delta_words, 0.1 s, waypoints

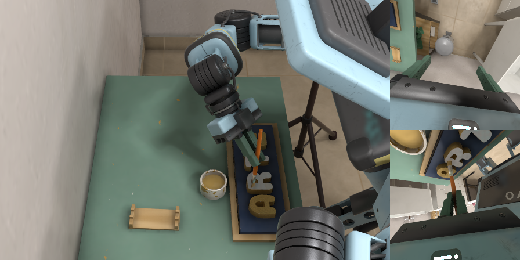R 150 884 737, 51 70 -50, 70 0 71, 9. L 124 686 275, 0 100 0, 2 0 -100, 110. Base. Camera 1016, 1 73 68, 100 -2 0

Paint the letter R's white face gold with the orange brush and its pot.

R right 1 down 1 away 1 tipaway 1 close 9 L right 0 B500500500
